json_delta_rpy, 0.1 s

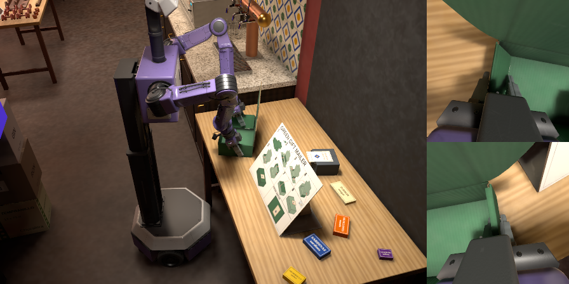R 426 -119 25, 44 -7 -90, -15 -99 0, 14. L 458 127 47, 39 -5 -92, -16 -99 -1, 38. Base. Camera 301 -1591 1279, -1 78 -62, 100 -1 -3

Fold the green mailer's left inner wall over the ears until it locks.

{"right": {"grip": 0.13}, "left": {"position": {"x": 0.1, "y": 3.2, "z": -1.1}, "rotation": {"roll": 0.2, "pitch": 0.1, "yaw": 0.0}, "grip": 0.26}}
